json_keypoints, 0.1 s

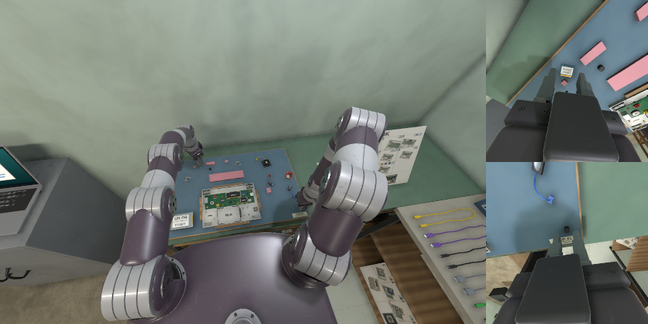R 288 -332 53, 0 0 -100, 0 -100 0, 24. L 627 133 51, 3 -4 -100, -81 -58 0, 42. Base. Camera 15 -13 853, 57 -9 -81, -16 -99 0
{"right": {"points": [288.0, -332.1, 172.8, 287.9, -310.0, 52.9, 287.8, -353.7, 52.8]}, "left": {"points": [622.4, 138.7, 170.9, 601.3, 115.3, 51.0, 652.0, 151.6, 51.2]}, "base": [0.0, 0.0, 0.000]}

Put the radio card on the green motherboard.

{"right": {"points": [287.9, -332.2, 172.8, 287.8, -310.0, 52.9, 287.7, -353.7, 52.8]}, "left": {"points": [622.0, 139.2, 170.8, 600.8, 115.9, 50.9, 651.6, 152.1, 51.1]}, "base": [0.1, -0.1, 0.000]}
